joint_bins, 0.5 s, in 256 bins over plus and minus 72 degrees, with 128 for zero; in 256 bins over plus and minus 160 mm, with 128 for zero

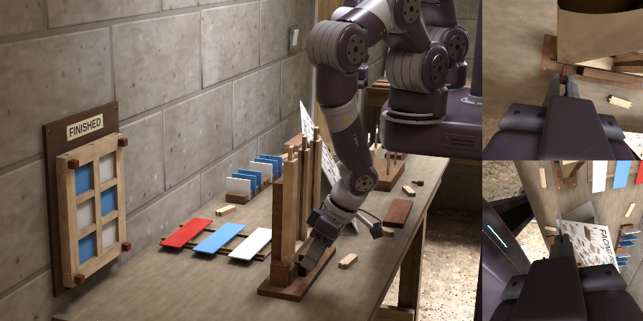R joints -50 17 3 132 0 28 -40, 246 31 321, 0 -1 -100, 100 0 0, 4. L joints 63 39 62 104 -34 -42 -34, 229 340 72, 42 0 -91, 0 -100 0, 15. Torso joints 855. Base. Camera -176 1761 710, 36 -89 -27, -93 -37 1

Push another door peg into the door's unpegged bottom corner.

128 128 128 128 128 128 128 1 121 128 126 127 130 128 134 0 128 128 128 128
